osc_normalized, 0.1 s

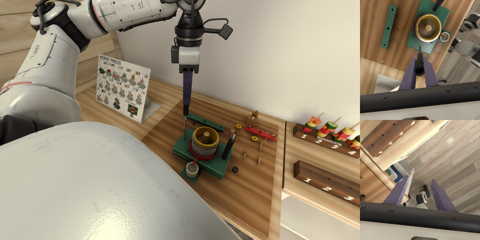R 490 -279 205, 0 0 -100, -50 -87 0, 60. L 397 306 288, 0 0 -100, -71 -70 0, 18. Base. Head 46 45. Camera 126 59 550, 49 51 -71, 72 -69 0

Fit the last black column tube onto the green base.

[0.000, 0.000, 0.000, 0.000, 0.000, 0.000, 0.06, -0.004, 0.000, -0.013, 0.000, 0.000, 0.000, 0.87, 0.000, 0.000, 0.000, 0.000, 0.000]
